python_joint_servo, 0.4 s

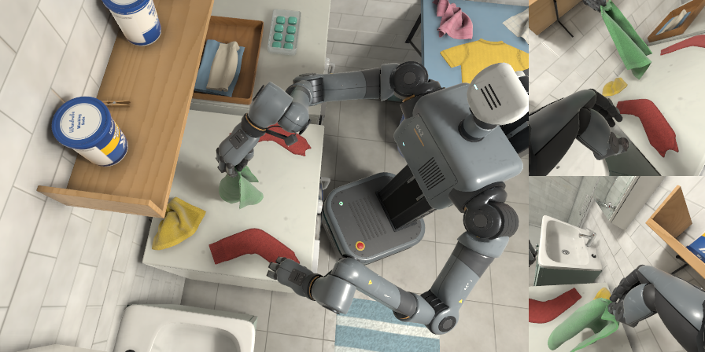R joints 64 36 -19 100 48 -101 29, 646 -129 1206, 9 4 -100, 95 29 10, 0, tips 21 42 122, 25 59 125, 6 56 124, -13 51 121. L joints 35 43 -16 112 64 -81 -3, 600 152 1022, 7 -7 -100, -67 74 -10, 30, tips 17 -24 123, 26 -70 125, 6 -70 124, -15 -71 121. Torso joints 637. Base. Camera 692 213 2095, -11 -31 -94, -94 34 0
right.servo_j([1.122, 0.635, -0.325, 1.745, 0.841, -1.757, 0.499])
right.gripper.move(0.000)
right.move_thumb(0.021, 0.042, 0.122)
right.move_index(0.025, 0.059, 0.125)
right.move_middle(0.006, 0.056, 0.124)
right.move_ring(-0.013, 0.051, 0.121)
left.servo_j([0.616, 0.753, -0.276, 1.954, 1.116, -1.415, -0.057])
left.gripper.move(0.030)
left.move_thumb(0.017, -0.024, 0.123)
left.move_index(0.026, -0.070, 0.125)
left.move_middle(0.006, -0.070, 0.124)
left.move_ring(-0.015, -0.071, 0.121)
torso.move(0.637)
base.move(0.000, 0.000, 0.000)

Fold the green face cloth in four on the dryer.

right.move_thumb(0.021, 0.065, 0.110)
right.move_index(0.023, 0.041, 0.118)
right.move_middle(0.006, 0.049, 0.120)
